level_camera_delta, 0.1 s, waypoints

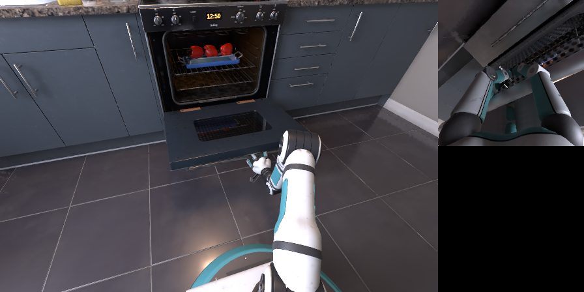R 200 762 796, -27 7 96, -2 -100 6, 52, tips 0 -13 146, 19 -6 147, 28 35 146, -28 35 147, -19 -6 147. Base. Head -16 41. Camera 1017, 0 66 75, 100 0 0

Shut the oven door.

R500410510497499499479t500500500i495502500m488487500r512487500l508502499 B500500500 E502500
